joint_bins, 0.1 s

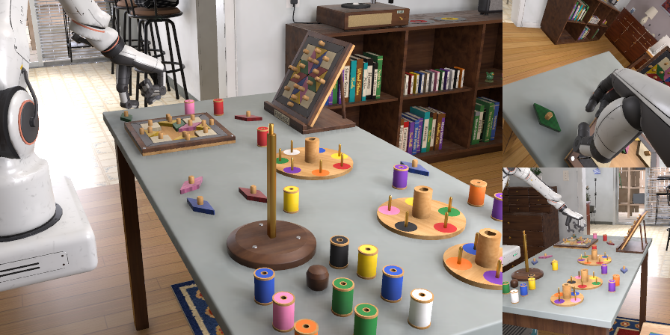R joints -63 25 102 -63 39 74, 439 547 806, 5 1 -100, 94 33 5, 12, tips 25 43 154, 25 91 156, 9 62 105, -14 57 94, -30 56 85. Torso joints 382. Base. Camera 75 -1003 1246, 38 85 -37, 91 -41 -1

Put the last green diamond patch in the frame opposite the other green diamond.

121 134 119 126 140 133 24 128 128 128 128 128 128 128 128 128 128 128 128 128 128 128 128 128 128 128
